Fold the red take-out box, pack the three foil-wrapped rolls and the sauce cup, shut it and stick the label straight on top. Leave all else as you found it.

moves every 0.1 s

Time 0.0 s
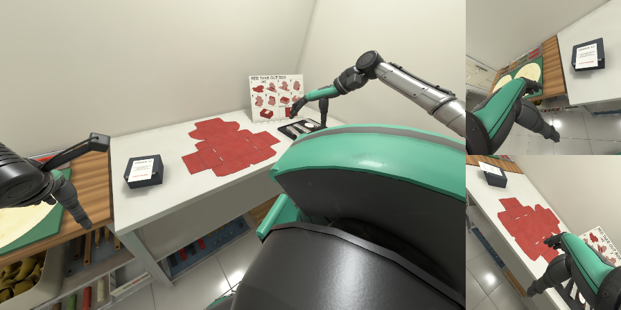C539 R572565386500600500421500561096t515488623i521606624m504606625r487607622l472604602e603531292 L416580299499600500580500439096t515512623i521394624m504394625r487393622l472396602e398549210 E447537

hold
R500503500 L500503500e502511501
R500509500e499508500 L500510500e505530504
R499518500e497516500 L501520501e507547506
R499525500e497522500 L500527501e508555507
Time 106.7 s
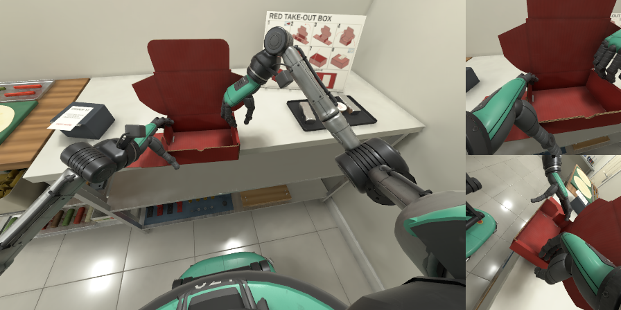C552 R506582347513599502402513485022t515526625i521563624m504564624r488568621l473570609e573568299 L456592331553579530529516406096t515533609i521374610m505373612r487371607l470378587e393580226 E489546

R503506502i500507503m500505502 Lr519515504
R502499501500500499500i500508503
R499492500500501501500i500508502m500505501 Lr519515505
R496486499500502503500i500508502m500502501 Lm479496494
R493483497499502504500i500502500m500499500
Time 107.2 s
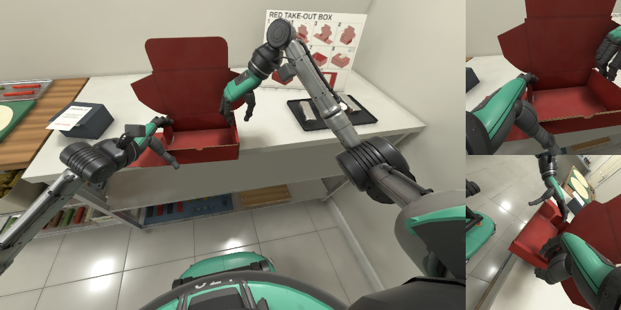C553 R506578346510599502401511487030t515526625i521572627m504570626r488568621l473570609e573567299 L456592331552580530530516406096t515533609i521374610m504373611r488372607l470378587e393580225 E489546

R494487496499502504500i500497499m500498499 Lr519515505
R496493498i500495498m500498499 Lr519516505
hold
hold
hold
R482503496498504503500 L502502498499500499500r518517505
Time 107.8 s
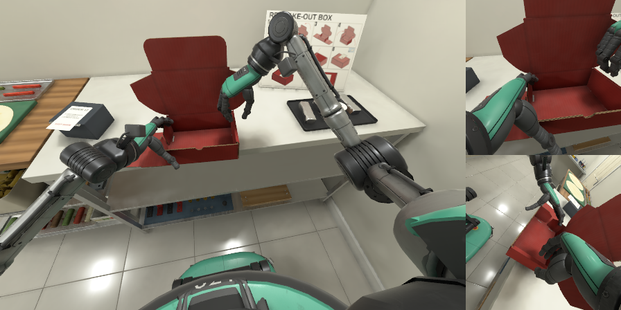C553 R504575345508600501401508488026t515526625i521567625m504568625r488568621l473570609e572567299 L456592331552580530530516406096t515533609i521374610m504373611r487372607l470378587e393580225 E489546

R464507492495508505500 L502502496499499499500m479495495
R457519491494510505500 L502502494499498498500
R463531494494511504500 L502502493499497498500r518517505
R475545498495510503500 L503502493498497499500
R485549501497507502500 L503502494498497499500r518517506
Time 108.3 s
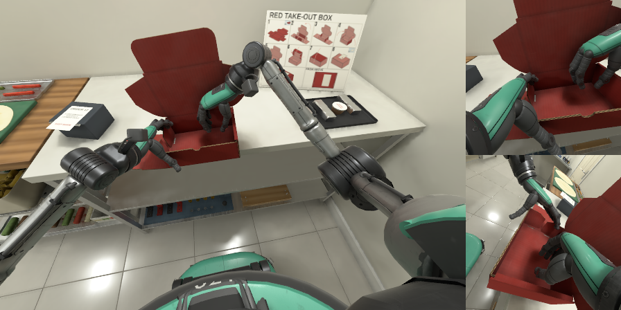C553 R487587342500600491400501504026t515526625i521567625m504568625r488568621l473570609e565574296 L457592328551579532533516407096t515533609i521374610m503373611r488372607l470378587e394582223 E489546

R493545503499504501500
R497535504
R499524502
R499515501 L500502500498500499500m479495495
R500509500500500499500 L498500499495502503500
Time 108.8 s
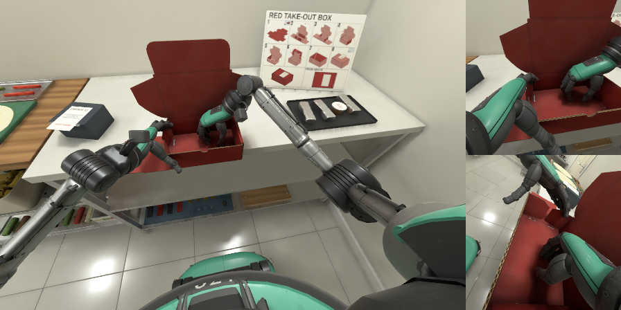C553 R484602343499600490400499508026t515526624i521567625m504567625r488568621l473570609e564579292 L457592328551580533534517407096t515533609i521374610m504374612r488372607l470378587e394582223 E489546

L497498499492504507500r517518506
L496496499490506510500
L495494499490507512500
Rm500502502 L496490500490506512500
L497486500490505510500r517518505
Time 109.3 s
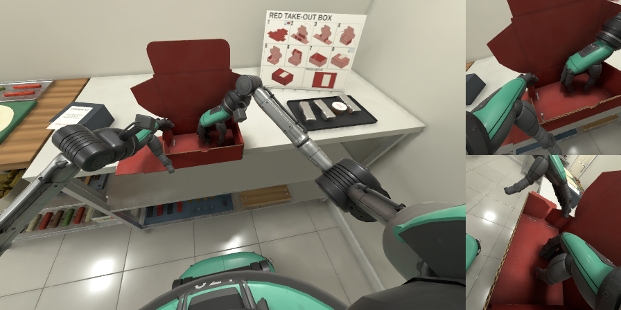C553 R484602343500600491400500507026t515526624i521567625m504566624r488568621l473570609e564579293 L455590326537592515522506403096t515533609i521374610m502375613r488373608l470378587e391577234 E489546

L498480501490504508500
R502509501m499503502 L498476501491504507500m483492492
L498472501493504506500r518513503
Rm499504502 L496471501495504505500m487495494r513505500
L497474501497505502500m509505504r498490496
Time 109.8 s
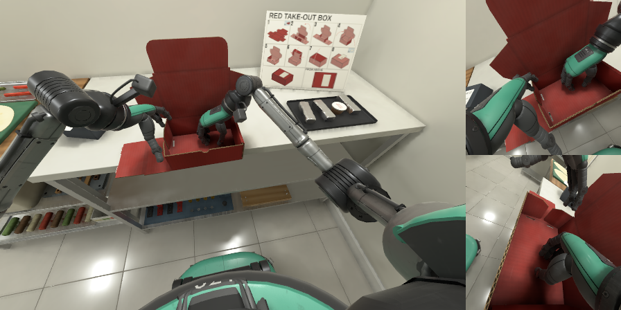C553 R484602343499600491400500507026t515526624i521567625m504566625r488568621l473570609e564579293 L454579325528596498515493401096t515533609i521374610m488365605r497390615l470378587e393572249 E489546

Rt500501499 L495478501500506501500t500498502i500501501m514507505r492492500l501503504
Rt500501500m499504503 L485487502503511501500t500492506i500506506m513512510r491499504l501508508
Rm499505503 L472496502505518501500t500488508i500510508m506513510r493506507l501511510
Rm499503502 L460501503506525501500t500489507i500511508m502512509r497510507l501511509
Rt501507499i500497500m500500501 L454502503508530502500i500513508m501512508r499512504l501511508
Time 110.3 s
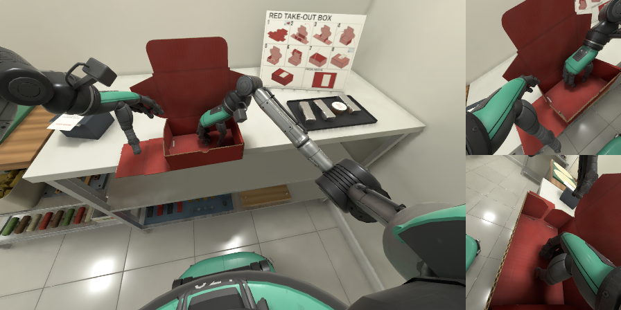C553 R484602343499600491400500507026t515526624i521567625m504566625r488568621l473570609e565579293 L444573325524597495490498401096t515523617i521383617m504380617r488389619l472389597e387567243 E489546

Rt501512497i500494499m500498500 L453503502510531502500t500496502i500511507m500512507r499513502l500510507
Rt501511498i500495499 L455505499512531501500t500497502i500511506m500511506r500511501l500509506
Rt500506499i500499500m500499501 L459510493514529498500t500495504i500512504m500511504r500512500l500508504
Rt500498500i500502500m500501501 L464515488517527495500t500493504i500512502m500511502r500512500l501508504
Rt499495501m500502502 L469520483519525492500t500492504i500510501m500511501r500511500l500509504
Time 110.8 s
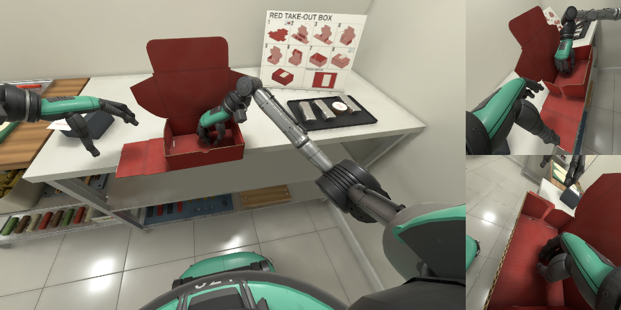C553 R484602343498600491400499507013t516536622i521562624m505564623r488567621l473570609e565579292 L423577322525597504441518421096t515515622i521401626m504398625r488408621l473405607e382565228 E489546

Ri500503501 L472523481521524490500t500488503i500510500m500512500r500505500
Rt499494502i500503501 L475525481521521487500t500489502i500510500m500512500r500503500l500505501
L478527483521518484500t500489501i500509500m500511500l500504500
Ri500503501m499502502 L482528485519515481500t500489500i500503500m500505500l500502500
Rt499494502 L487528487517512479500t500490500i500502500m500503500r500501500
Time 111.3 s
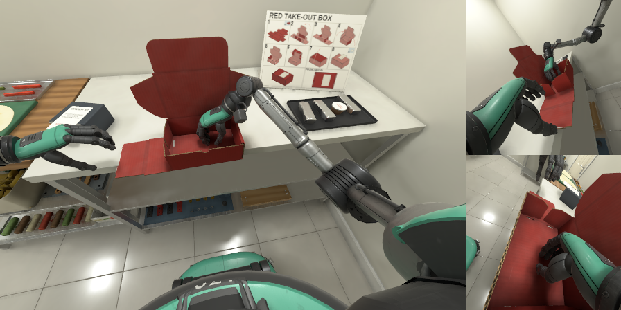C553 R484602343498600491400499507015t516534623i521564625m505565623r488568621l473570609e565579292 L411588313553582524430558459069t515498625i521415626m504414626r488414621l472413609e391579218 E489546

L492524491513509481500t500499500
L495518495510506486500t501487500i500510499m500506499
Rt500493501 L499509498505504492500t500498500i500501500m500501500
Lt500499499
Lt500503499i500495500
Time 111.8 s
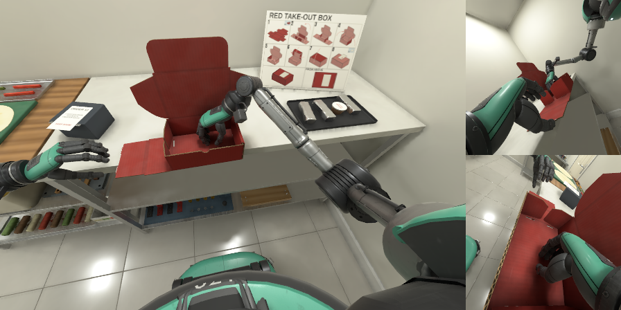C553 R484602343499600491400499507017t516533623i521564625m504565624r488568621l473570609e565579292 L409595310571563530442577475057t515490625i521418626m504417625r488415621l472413609e397585221 E489546

L501501501
L501502502
L504509503
L509516505500498500500
L512522506
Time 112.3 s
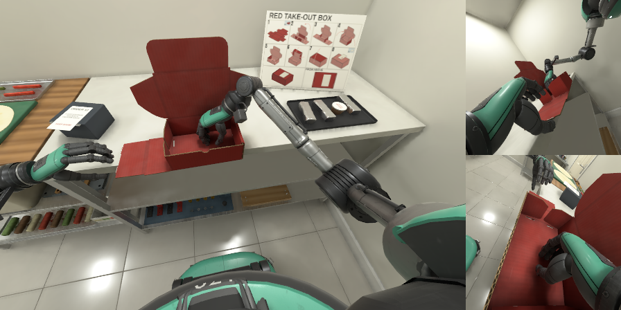C553 R484602343498600491400499507018t516531623i521564625m504565624r488568621l473570609e565579292 L410598311571564530441577475060t515491624i521416625m504416625r488415621l472413609e398586222 E489546

L514522507500498500500
L516516509
L519509510
L518503509500499501500
L515499508
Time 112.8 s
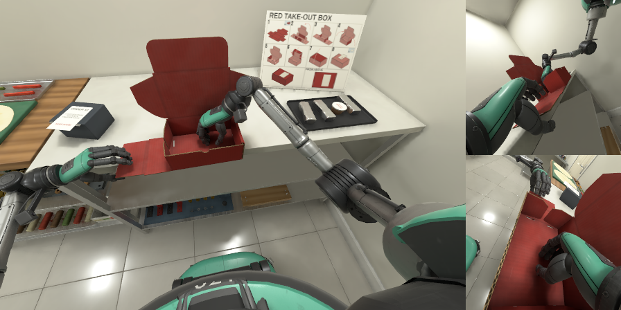C553 R484602343498600491400499507018t516531623i521564625m504565624r488568621l473570609e565579292 L419605314570564532442577473060t515491624i521416625m504416625r488415621l472413609e403589222 E489546

L508488505499501500500
L503476503499502501500
L502466503499504502500e489490504
L506460505499505502500e488489508
L512457508499506502500e489489512
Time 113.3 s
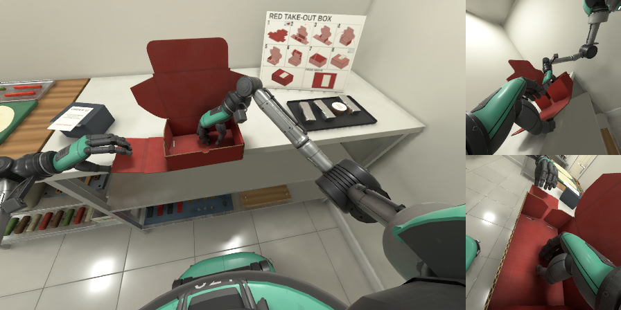C552 R484602343499600491400499507018t516531623i521564625m504565624r488568621l473570609e565579292 L422593316570566528439575475060t515491624i521416625m504416625r488415621l472413609e400587225 E489546

L518458509499506502500e491491515
L522459513499506502500
L525461517499506502500t499498501
L528466518499506502500
L531471518500505502500t499497500
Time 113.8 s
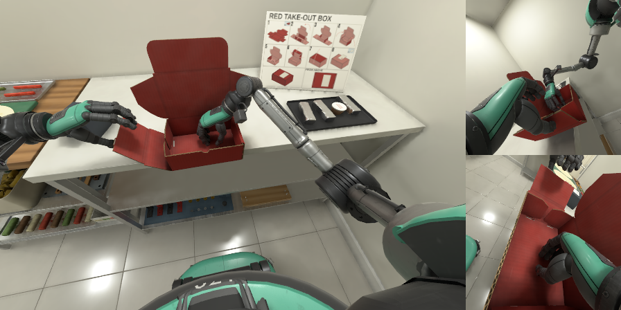C553 R484602343499600491400499507018t516531623i521564625m504565624r488568621l473570609e565579292 L433573322569569519433572480062t515493625i521416625m504416625r488415621l472413609e397582236 E489546

L533477517500503502500t499496500
L530483516500501502500t499498500i500499500m500499500r500499500l500499500
L508496509
L481508502500499501500t499499500
L460517497m500499500
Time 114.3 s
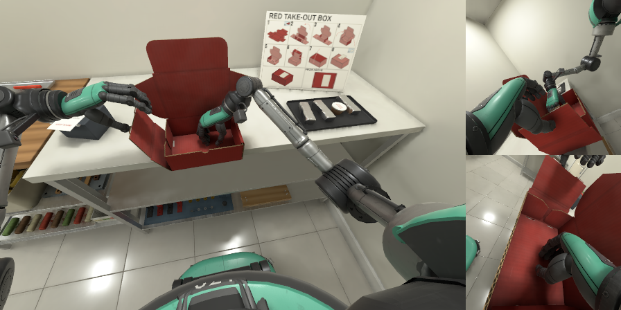C553 R484602343498600491400499507018t516531623i521564625m504565624r488568621l473570609e564579292 L439567328568572517431570482061t515491625i521415625m504415625r488414621l472412609e398580243 E489546

L452520495
L448523494500501501500t500499499e488490495
L446525494499502502500t500500499
L446528493499502503500t500501500
L450530493
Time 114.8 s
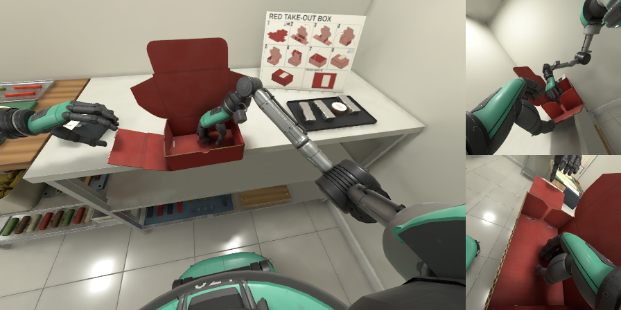C552 R484602343498600491400499507018t516531623i521564625m504565624r488568621l473570609e565579292 L414579324567573516429569483061t515491624i521415625m504415625r488414621l472412609e393576241 E489546

L462534495500501503500
L477537498499501504500
L498534502499501504500
L514526505499500503500
L521516506499500502500
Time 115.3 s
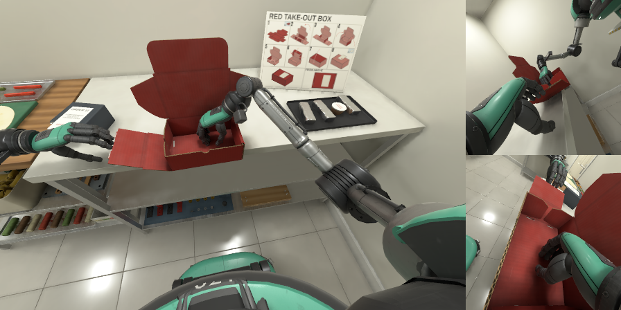C552 R484602343499600491400499507018t516531623i521564625m504565624r488568621l473570609e565579292 L405595322564575514426566483062t514492625i521415625m504415625r488414621l472412609e393575243 E489546

L521506506
L523498506499501500500
L525492506499501500500m500496501e502504497
Rt501504500i500501500 L528488507499501500500
L528484507m500497501
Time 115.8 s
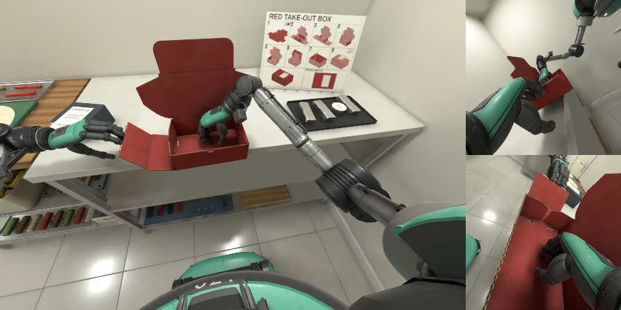C552 R485602344500600491400500508024t515526624i521565625m504564624r488568621l473570609e565579293 L415592325565574515428567483062t514492625i521415625m504414625r488414621l472412609e395578242 E489546

L527483507
L527484507499501502500
L528485507499501502500
L529485508499500502500m501500500
L529488508499500502500
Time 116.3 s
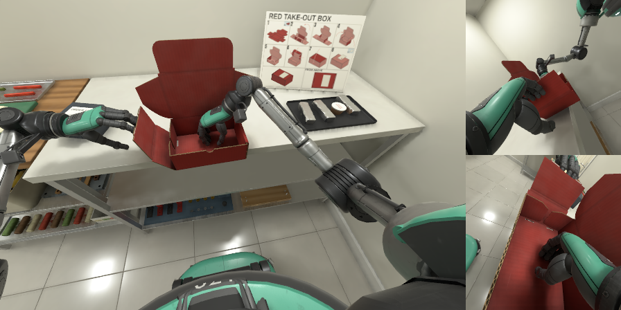C552 R485602343500600491400500508023t515527624i521566625m504564624r488568621l473570609e564579293 L429584328563576514426565483062t514492625i521415625m504414626r488414621l472412609e397579243 E489546

L530490508499500502500
L530492508499500503500
L530493507499500503500m500501500
L530497507499500504500
L529501508499500505500
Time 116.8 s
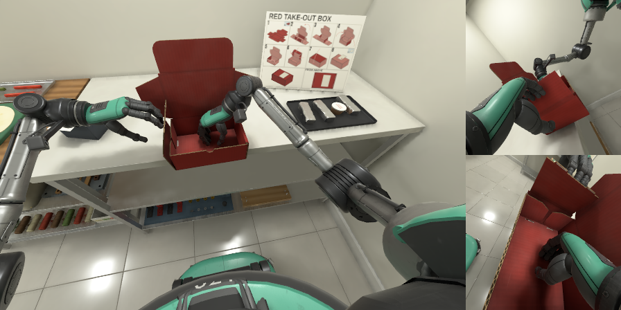C552 R485602343500600491400500508023t515527624i521566625m504564624r488568621l473570609e564579293 L444580331559580512422560482062t514492625i521415625m505415626r488414621l472412609e400580247 E489546

L527507508499500507500i500499500
L524513507498500509500
L518517505498500511500
L513518504497500514500m499498500e496493506
L507516502496500517500m499497500
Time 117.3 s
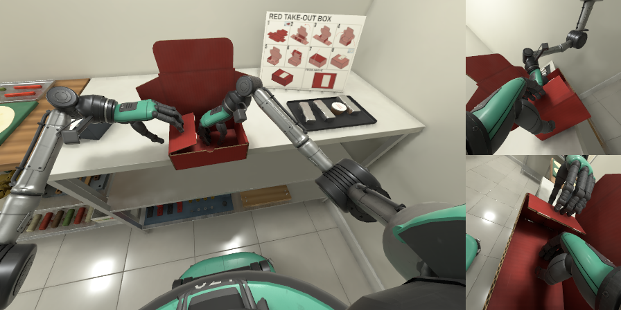C552 R485602344500600491400500508023t515527624i521566625m504564624r488568621l473570609e564579293 L454586334544589509413545481061t514492625i521415625m504416625r488414621l472412609e401579251 E489546

L504513502496500519500
L501511502496500519500
L499510501496500518500
L498509501496500517500
L497508501497500514500
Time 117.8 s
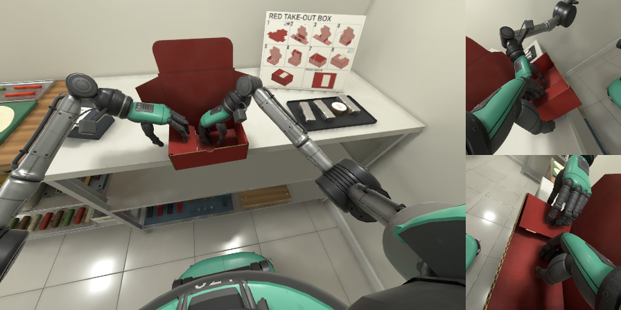C552 R485602343500600491400500508023t515527624i521566625m504564624r488568621l473570609e564579293 L453591334514599503403515478063t514492625i521414625m504414625r488414621l472412609e399573256 E489546

L498506501498500508500
Li500501500
hold
Lm501501501
L500503502t501498500m501500501r500503500l500503500
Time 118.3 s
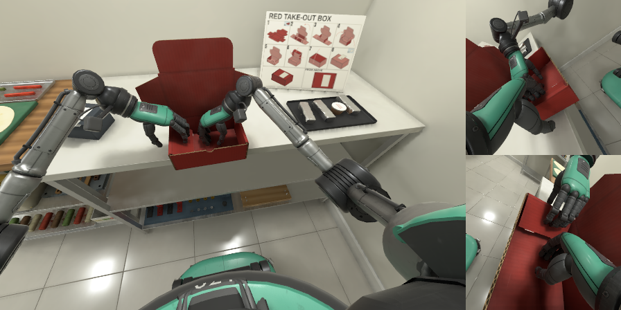C552 R485602343500600491400500508023t515528624i521566625m504565624r488568621l473570609e564579293 L452592334507600502403508478063t514492625i521414625m504413625r488414621l472412609e399572258 E489546

L504508503499500502500t501495500i500503500m500501500r500505500l500505500
L507513505499500504500t501493500i500504500m500502500
L508512505499500505500t500493499i500505500m500503499r500501500l500503500
L507508504499500505500t500494500i500505500m500504500r500501500l500503500
L505506503499500505500t500495500i500505500m500504500l500504500
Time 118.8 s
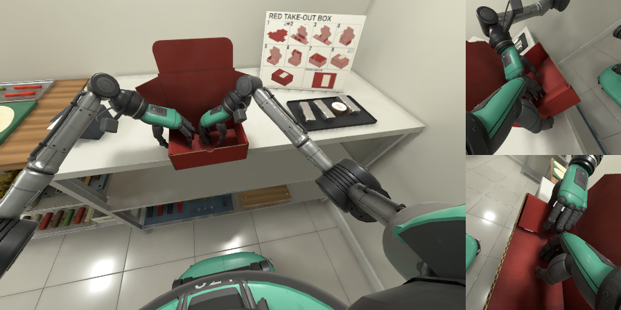C553 R485602343500600491400500508023t515528624i521566625m504564624r488568621l473570609e564579293 L456596335501600500402501478050t515483624i521418625m504417625r488418621l472419609e402572260 E489546

L503507502498500505500t500496500i500505500m500504500l500504500
L501508502498500505500t500496499i500505500m500504500r500501500l500504500
L500508501499500505500t500496499i500505500m500504500l500504500
L498508501500500504500i500505500m500504500
L497507501499500503500t500497500i500505500m500503500r500501500l500503500
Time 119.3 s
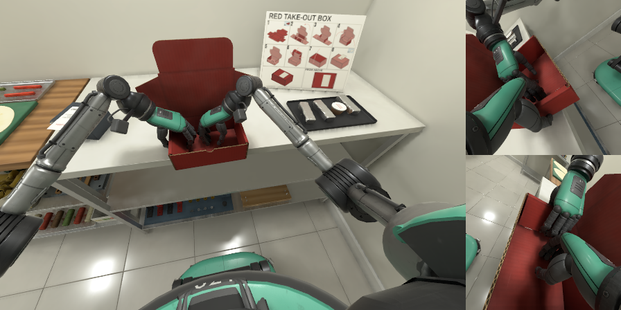C552 R485602343500600491400500508023t515528624i521566625m504565624r488568621l473570609e564579293 L456600335493600498403493478039t515478623i521424625m504423625r488419621l472424609e403572262 E489546

L497506501t500497500m500503500l500503500
L497503500t500497500i500504500m500503500l500503500
L496502500501500498500t500497500i500504500m500503500r500501500l500503500
L495500500501500496500t500497500m500503500
L495500500501500495500t500497500i500504500m500503500l500502500
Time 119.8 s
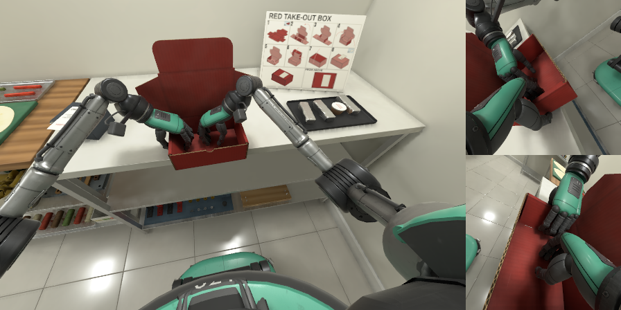C553 R485602343500600491400500508023t515528624i521566625m504565624r488568621l473570609e564579293 L454600335495600499403495478032t516473624i521427626m504426625r488420622l472429609e402572261 E489546

L495500500501500495500t500497499i500505499r500501500l500503500
L496500501501500495500t500496499i500506499m500504499
L496500501501500496500t500495499i500507499m500505499r500501500
L497500501500500497500t500496499i499508499r500501500
Lt500495499m500505499r500501500l501501500
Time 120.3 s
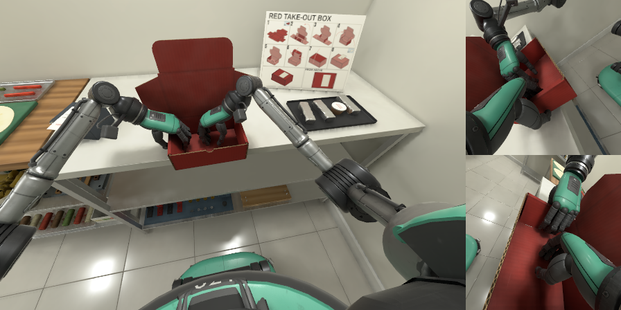C553 R484602343499600491400500508023t515528624i521566625m504565624r488568621l473570609e564579293 L453600334502600500402502478025t516468623i521428626m504428625r488422622l472431609e401573258 E489546

L498500501t500495499i499509498m500505499r500502500l501502500
Lt500494499i500510498m500506499
Lt501492499r500502500
Lt501491498i500511498m500507499r500502500l500501500
Lt501490497i500512497m500508498r500502500
L497500501501500497500t501488496i499513497m500509498r500502500
L496499501501500494500t501487496i499514497r500503500
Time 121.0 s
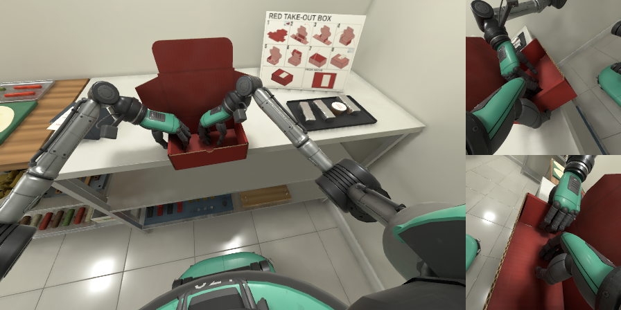C553 R484602343499600491400500508023t515528624i521566625m504565624r488568621l473570609e564579292 L453600334503600500402503479023t516467623i521429626m504429626r488425622l472432609e401574258 E489546

L496499500502500493500t501486495m500509497l500502500
L496498501502499493500t501485495i500515497r500503499
L497498501501499495500t502484494i500515496m501509497r500503499
L498498501500500496500t502483494i500514496l500503499
Lt502483494i499514496m500508498r500502500
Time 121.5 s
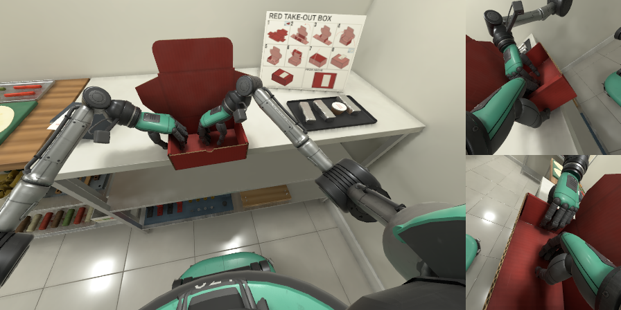C553 R485602343499600491400500508023t515528624i521566625m504565624r488568621l473570609e564579292 L453600334513599502403513479016t516464622i521434625m504433625r488429621l472434609e400575255 E489546

Lt502482493m500507498
Lt502480492i499513496m500507498r500502500l500502500
Lt502479491i500513496r500502500
Lt503478491i500513496m500506498r500502500l500502500
Lt503477490i500514496m500506498r500502500l500502500
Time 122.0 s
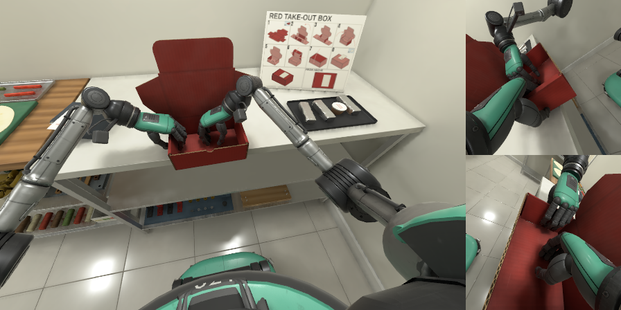C553 R485602343500600491400500508023t515527624i521566625m504564624r488568621l473570609e565579292 L452600334514599502403514479009t516462622i521439625m504437624r488432621l472436609e401575255 E489546

Lt503476489m500506498r500502500l500502500
Lt503475488i499513495m500506498r500502500
Lt503474487i499513495m500506498r500502500l500501500
Lt503473486r500502500l500501500
L503498502500500503500t504471485i499514494m501506498r500503500
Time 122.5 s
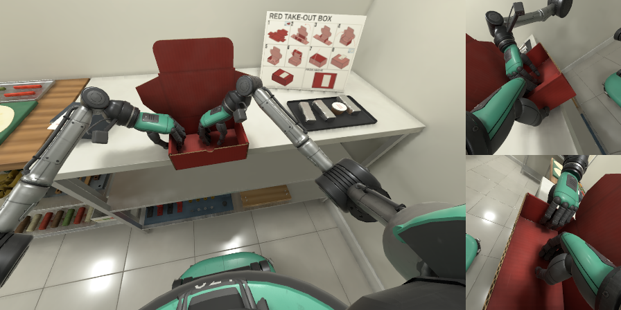C553 R485602343500600491400500508023t515527624i521566625m504564624r488568621l473570609e565579292 L452600334513599502403514479004t516460622i521442624m504441624r488435621l472438609e401575255 E489546

L504499502499500509500t504470484i499515494l500502500
R501507500 L505501502497500514500t504469484i499516494m501507498r500503499
R501504499 L506502503496500515500t504468483r500503499
R500502503 L505503506497501512500t504467482i498517493l501502500
R499502511 L502503513498501507500t504466480m500507497r500502500
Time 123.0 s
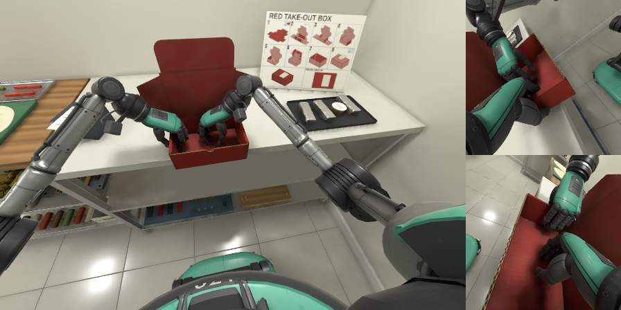C553 R485602344500600490400501508024t515526624i521566625m504564624r488568621l473570609e564579293 L453600335493600498402493479004t516460623i521442625m505441624r488439620l473440609e402572261 E489546

R497502520 L498503521499501503500t504465479i498518492m500508497l500502500
R495502526499501501500 L495503528
R494502530 L494503531500501501500
R494502531500502500500 L494503532
R495502530 L494503531
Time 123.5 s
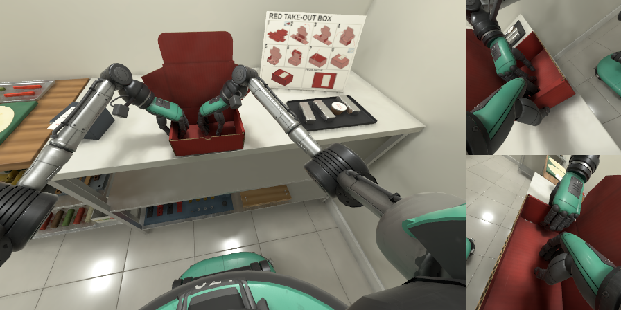C553 R482602357499599490400500510024t515526624i521566625m504564624r488568621l473570609e557573298 L450600349492600497402492481003t515460622i520442624m504441624r488439620l472440609e408567270 E489546

R496502526 L495503528501500501500t506465479m500507497r500502500l501503499
R500498520500501500500 L496502521t503479491i500510497m500504499r500501500l500501500
R506490511 L497502511501500500500t500498499i500501500m500501500r500501500l500501500
R512478504501500500500t500499500i500501500m500502501 L497502503500500499500t500501500i500499500m500499500r500499500l500499500
R515467501502498499500t500499500 L497502500500500498500t500501500i500499500m500498500r500498500l500498500
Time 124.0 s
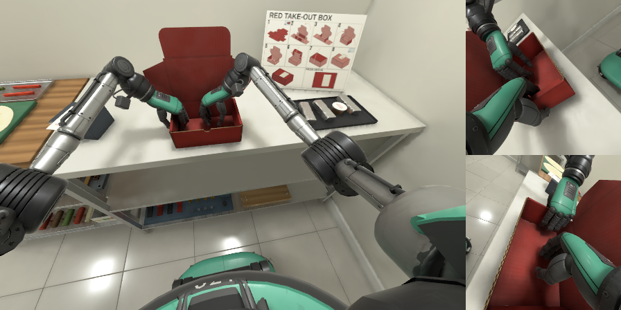C553 R485596363500600490401501510025t515527624i521567625m504567625r488568621l473570609e554567302 L449601355494600498402493482007t515462623i520440625m504440624r488439621l472440609e413563276 E489546

R516460500504495497500 L497498499500499498500t500501500i500498500m500498500r500497500l500497500
R517455500507491495500 L498492499501499497500t500502500i500498500m500497500r500496500l500496500
R519459501507489494500 L499482499501500496500t500510500i500492500m500493500r500493500l500492500
R524473502505490494500 L499472500501500496500t500511501r500494501l500492500
R529489504502491495500 L499464500t500508501i501495500m500496501r500497501l500495500
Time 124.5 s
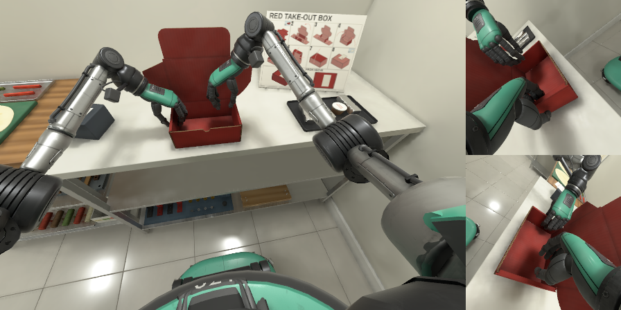C553 R495579365509600501400509495026t515526624i521567625m504567626r488568621l473570609e559559306 L448592355499600500402499481024t515472623i520433625m504432625r488431621l472431609e412562275 E489546

R532498504501492495500 L499459499500500500500i501499500m500500501r500500501
R531500504500493496500 L496463498499499505500
R526501503500494497500 L491476496498497510500
R518501502500496498500 L490490495497497511500
R508501501 L494497497498498507500
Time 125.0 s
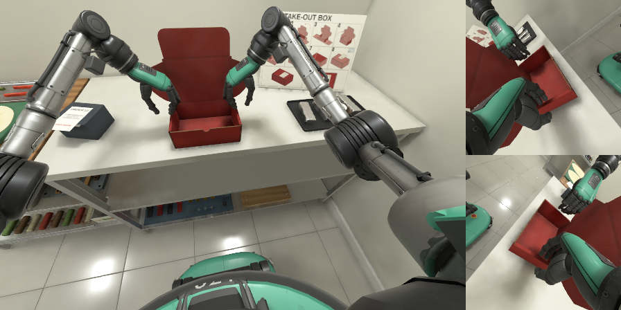C553 R508579366514599502402514485026t515526624i521567625m504567626r488568621l473570609e564557306 L445580354488599497403487478025t515473624i521432625m504433625r488432622l472430609e410555278 E489546

hold
hold
hold
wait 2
R500499499 L501500499
hold
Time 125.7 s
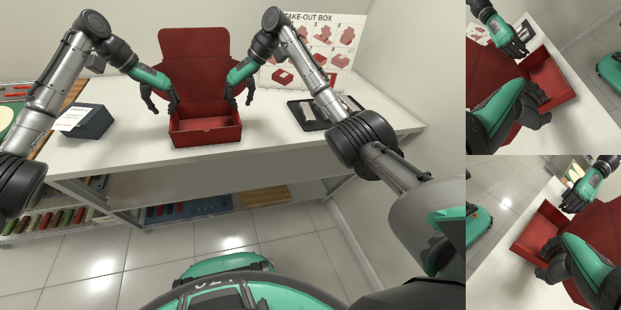C553 R508579366514599502402514485026t515526624i521567625m504567626r488568621l473570609e564557306 L445580354487599497403486478025t515473624i521432625m504433625r488432622l472430609e410554278 E489546

R501499499
hold
hold
R500504499500501500500 L500503501500502500500
R501507498 L501507502
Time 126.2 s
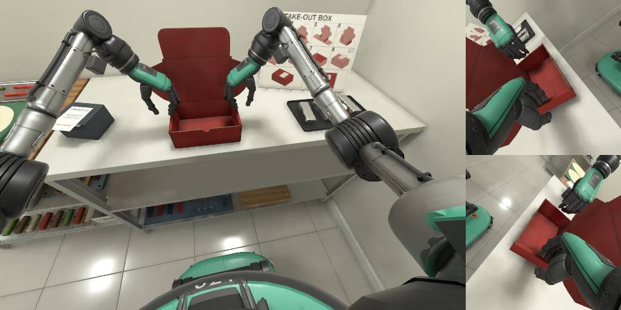C553 R508580366514599502402514486026t515526624i521567625m504567626r488568621l473570609e564557306 L445580354487599497403487479025t515473624i521432625m504433625r488432622l472430609e410554278 E489546

R501509499500501500500 L501509502500502500500
R501508500500501500500 L501509501
R500508500 L500508500
R500510499 L500508500t500501500m500499500
R500512500 L499510500
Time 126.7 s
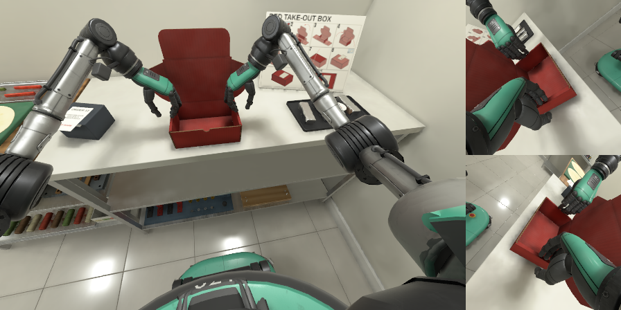C552 R508582366513599503402513487024t515526624i521565624m504566625r488568621l473570609e565559306 L445583355487599498403487480024t515473624i521433625m504435624r488432622l472430609e411556279 E489546

R501513501 L499512500m500498501
R502513501i501504502 Li501499501m500497501
R502512501i501505502m500503501 L498510501i501498502m500496502
R502506501i501506502 L498503501m500495502
R503498501m500504501 L497495500t500504500i501493502m500491502r500496500l500496500
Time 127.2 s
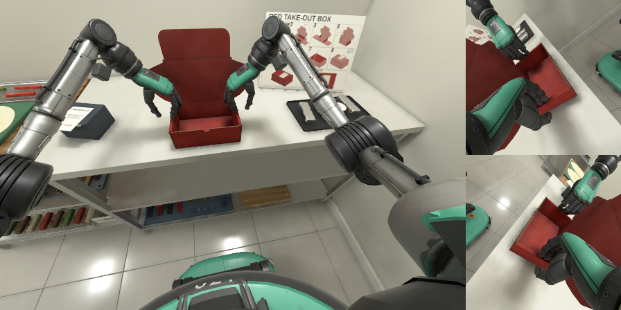C552 R508582366513599502402513487025t515526624i521565625m504566625r488568621l473570609e565559305 L445583355488599497403487480026t515474624i521433626m504433625r488432622l472430609e411556279 E489546

R506490498499502499500i501507502 L492487495499497500500t500507501i501489501m500487502r500493500l500493500e489495496
R510483493499505501500t500497500i501509502m501505500r500503500l500503500 L487481487499493498500i500490500m500488501
R519480484499510503500t500493500i500507500m500506500r500507500l500507500 L476481474500487496500i499497499m500497499
R528483478498515505500i499503499 L466486464500482494500i499501499m500502499
R537487472497520507500 L459490458499478493500m500504499
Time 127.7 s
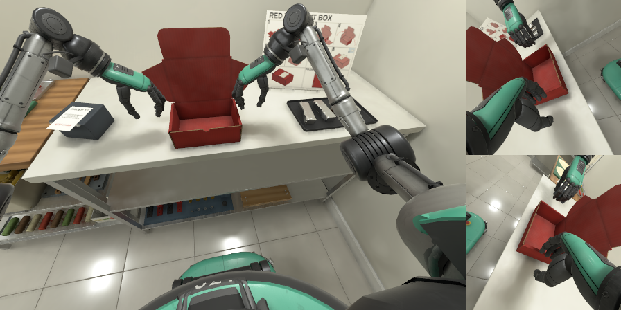C553 R517575359508600498400508503039t515520624i521575626m504574626r488574621l473576609e573562302 L434575343494600496408493461042t514481625i521425625m504424625r488425622l472424609e400558269 E489546

R542489469496523508500 L456492457499476492500i500501500
R545490467495525509500 L455493455499476492500
R544490467495525509500 L455493454499476492500
R541491469496523508500 L457493455499477492500
R537492472496520507500 L458494457499477492500e478491433
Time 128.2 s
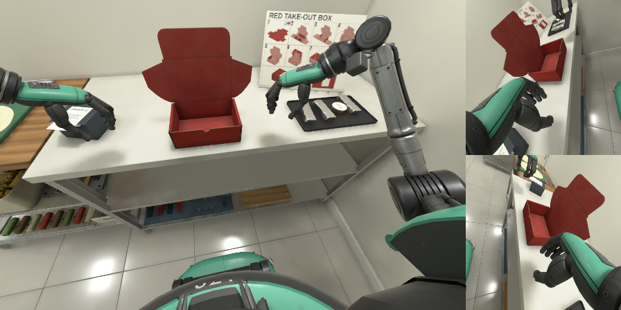C553 R538569343491599492410495544040t515519624i521574625m504574626r488575621l473577609e596571282 L413571321509600497432504427041t514481625i521425626m504425625r488425622l472424609e381561237 E489546

R531493477496516506500e527504464 L460494460499479492500e491501441
R524495483497513505500 L462494461499479493500e503513450
R514497490498508503500 L466495466499482494500e509519462
R506500496 L472497472499486495500
L482499483498492497500
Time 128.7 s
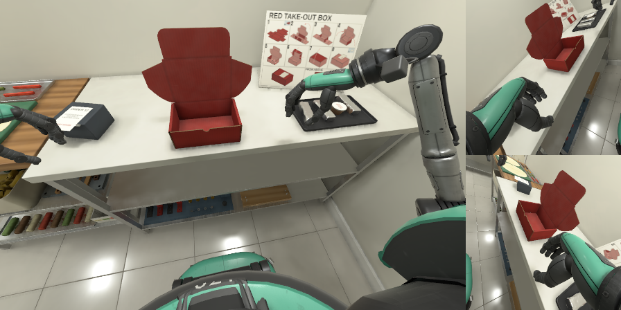C553 R546568337483598491419491558040t515519624i521574625m504574626r488575621l473577609e604573270 L397568304520598501459509409041t514481625i521425626m504425625r488425622l472424609e382566213 E489546

R500500501 L492500493498496499500
L498501499499499500500
hold
hold
B502496500
